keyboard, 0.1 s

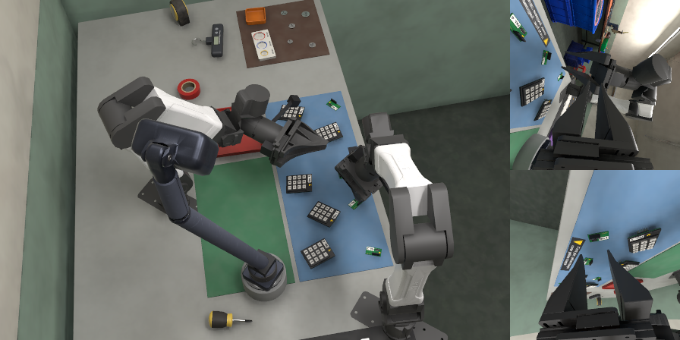R 153 1264 772, -30 90 32, -73 0 -69, 36. L 60 1172 855, 86 20 -48, 20 -98 -5, 15. Camera 1316, -7 83 56, 100 8 0

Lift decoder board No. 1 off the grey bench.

L> r1
